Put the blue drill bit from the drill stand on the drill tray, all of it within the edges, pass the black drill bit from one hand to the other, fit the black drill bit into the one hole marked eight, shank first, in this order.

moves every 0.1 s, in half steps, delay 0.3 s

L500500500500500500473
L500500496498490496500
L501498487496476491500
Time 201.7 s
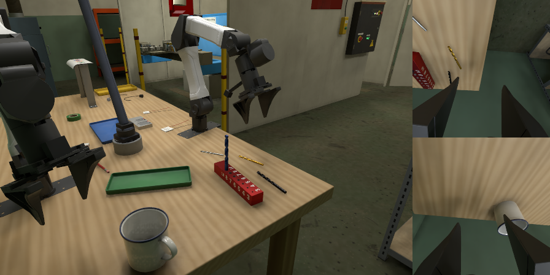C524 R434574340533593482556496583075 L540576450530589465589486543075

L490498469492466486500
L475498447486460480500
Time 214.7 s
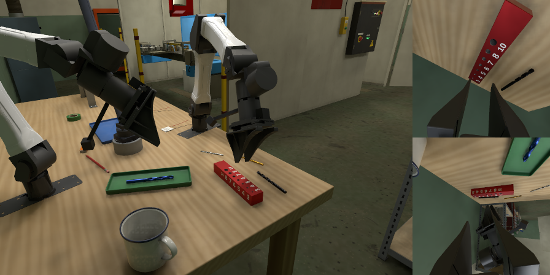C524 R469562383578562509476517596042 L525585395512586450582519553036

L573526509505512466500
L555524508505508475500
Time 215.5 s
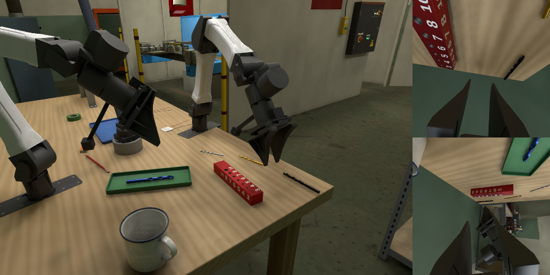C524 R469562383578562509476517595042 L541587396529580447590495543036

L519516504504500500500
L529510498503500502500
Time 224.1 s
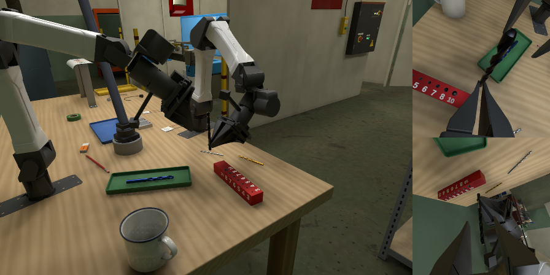C524 R487563410575565515488492599042 L498581410443570458438498579007

R575500506514502487500
R580508501515504490500
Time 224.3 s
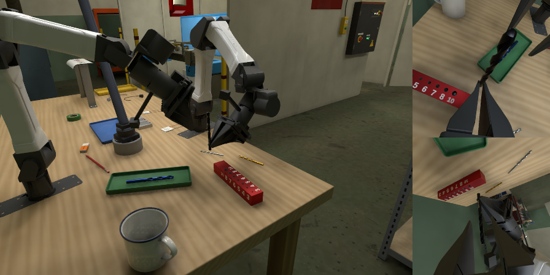C524 R488563410575564515488491599034 L498580410443570458438497579007

R574508498
R564504497
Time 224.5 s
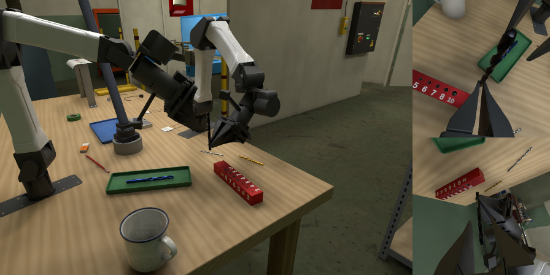C524 R491563410576563516488490599034 L498580410443570458438497579007

R551498499508502493500
hold
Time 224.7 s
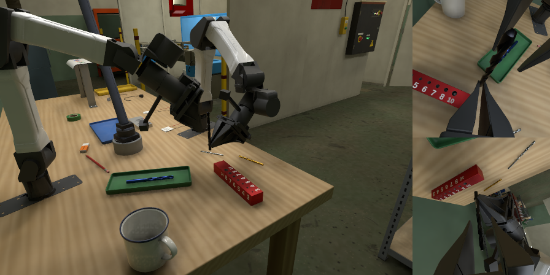C524 R496566410576562517489487599034 L498580410443570458438497579007

hold
hold
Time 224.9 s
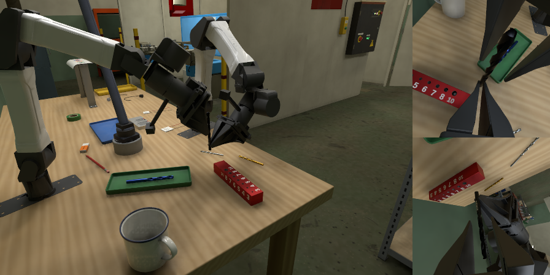C524 R499567410577562517489487598034 L498580410443570458438497579007

R519486499506502494466
R519488499
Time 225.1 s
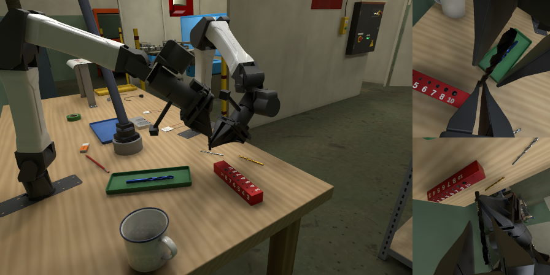C524 R500568410577562517489486598034 L498580410443570458438497579007

hold
hold
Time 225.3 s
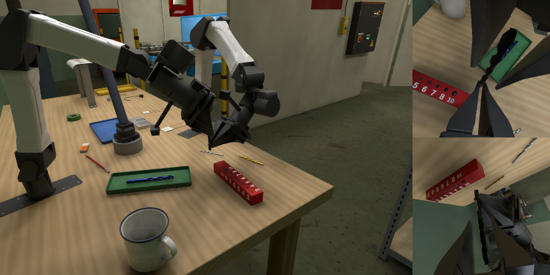C524 R501567410577561517489486598034 L498580410443570458438497579007

hold
hold
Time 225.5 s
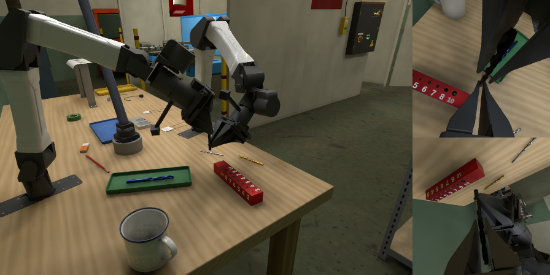C524 R501567410577561517489486598007 L498580410443570458438497579007

hold
hold
L485482503497500505521
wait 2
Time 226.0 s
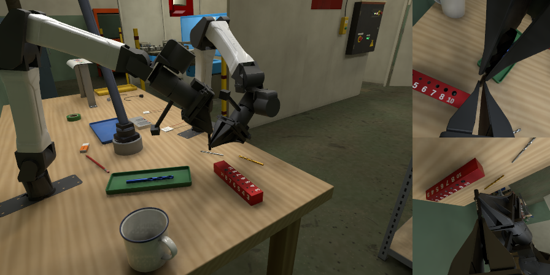C524 R501567410577561518489486598007 L498580410443570458438497579007

L486484504
L492480507495502504500
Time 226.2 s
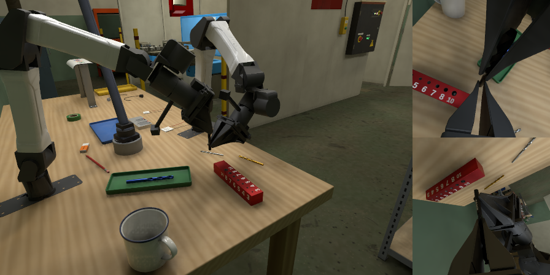C524 R501567410577561518489486598007 L498580410443570458438497579028

L501468514491508500500
L514466520488514498500
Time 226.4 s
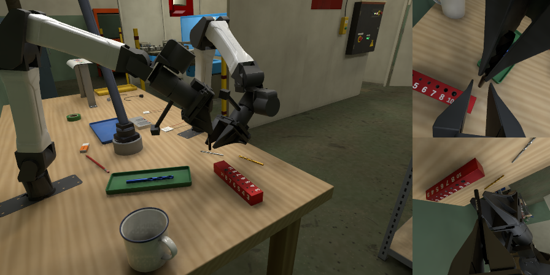C524 R501567410577561518489486598007 L498580410443570457438497579028

L529470526484516496500
R510500494501502503500 L549470523474518492500
R499518481493504517500 L562476521467520486500
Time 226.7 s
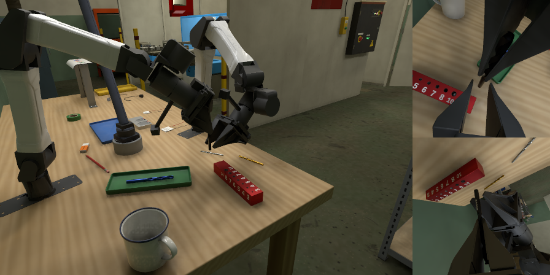C524 R501567410577561518489486598007 L498580411443570458439497579028

R499532469489506528500 L564488518461522483500
R507540460484508537500 L562498512458526476500
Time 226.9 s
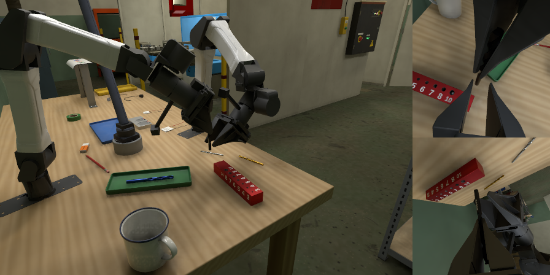C524 R501567410577561518489486598007 L500578412443570458441500581028

R523542451482510540500 L560502508452528471500
R544540447482510540500 L562506508450530467500
